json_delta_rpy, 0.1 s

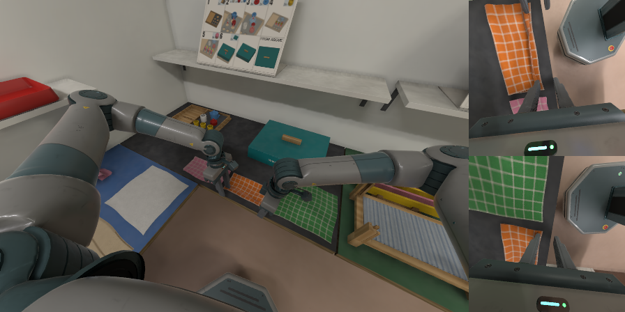R 440 5 781, 2 14 -99, -98 21 1, 36. L 482 184 782, -3 -14 -99, -98 22 0, 36. Base. Head 18 45. Camera 133 26 1376, 67 22 -71, 31 -95 0

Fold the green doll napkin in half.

{"right": {"position": {"x": -3.9, "y": 0.7, "z": 1.9}}, "left": {"position": {"x": -3.8, "y": 1.1, "z": 1.9}}}
